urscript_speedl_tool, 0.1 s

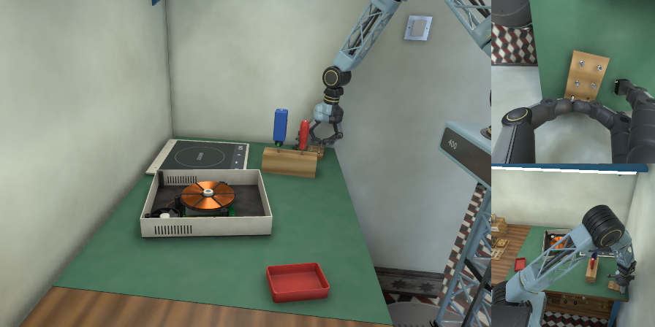R 334 516 1309, -6 100 7, -99 -7 13, 1, tips 0 -14 159, 30 95 176, 0 10 161, -30 94 176. Base. Camera 557, 2 43 90, 100 -4 0

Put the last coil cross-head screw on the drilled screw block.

speedl(in_tool([-0.001, 0.000, 0.013, 0.00, 0.00, 0.00]), a=5)
rq_move(255)
set_thumb([0.000, 0.000, 0.000])
set_index([0.000, 0.000, 0.000])
set_middle([0.000, 0.000, 0.000])
set_ring([0.000, 0.000, 0.000])
set_base([0.000, 0.000, 0.00])
